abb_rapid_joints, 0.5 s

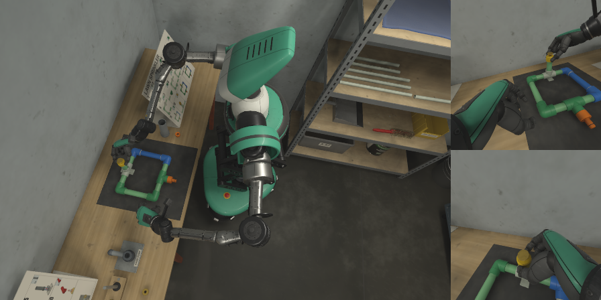R joints 101 11 -115 82 40 -42 137, 611 122 116, 18 61 -77, 95 -31 -2, 17, tips 14 24 124, 15 67 125, 7 45 62, -10 43 56, -22 42 51. L joints 76 88 -90 101 133 -34 -24, 475 332 100, -5 -51 -86, -96 25 -9, 23, tips 15 -20 125, 15 -73 126, 6 -43 74, -10 -40 66, -21 -39 59. Torso joints 244. Base. Camera 254 639 1305, -10 -42 -90, -99 9 7
T_ROB_R: MoveAbsJ [100.7,10.7,-114.6,82.3,40.2,-42.3,136.9], vmax, fine, tool0;
T_ROB_R: g_MoveTo 16.9;
T_ROB_R: Set_thumb [14.4,24.2,124.1];
T_ROB_R: Set_index [15.1,67.2,125.3];
T_ROB_R: Set_middle [6.7,45.0,62.4];
T_ROB_R: Set_ring [-10.4,43.2,55.6];
T_ROB_R: Set_little [-21.9,41.6,50.8];
T_ROB_L: MoveAbsJ [76.3,88.3,-89.7,101.0,133.3,-33.6,-24.0], vmax, fine, tool0;
T_ROB_L: g_MoveTo 22.9;
T_ROB_L: Set_thumb [15.3,-20.4,124.5];
T_ROB_L: Set_index [15.3,-73.5,125.6];
T_ROB_L: Set_middle [6.1,-43.0,74.0];
T_ROB_L: Set_ring [-9.6,-40.0,66.2];
T_ROB_L: Set_little [-21.0,-39.3,59.3];
Set_torso [243.9];
Set_base [0.0,0.0,0.0];

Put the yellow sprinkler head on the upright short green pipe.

T_ROB_R: MoveAbsJ [99.2,10.6,-114.6,81.6,38.4,-42.0,137.6], vmax, fine, tool0;
T_ROB_R: g_MoveTo 2.0;
T_ROB_R: Set_thumb [15.2,37.1,121.1];
T_ROB_R: Set_index [16.9,54.1,122.1];
T_ROB_R: Set_middle [6.7,45.0,62.3];
T_ROB_R: Set_ring [-10.7,43.5,55.3];
T_ROB_R: Set_little [-21.3,40.8,51.0];
T_ROB_L: Set_thumb [15.4,-20.2,124.6];
T_ROB_L: Set_index [15.3,-73.3,125.5];
T_ROB_L: Set_middle [6.0,-43.2,74.3];
T_ROB_L: Set_ring [-9.7,-40.2,65.5];
T_ROB_L: Set_little [-21.5,-39.3,58.6];
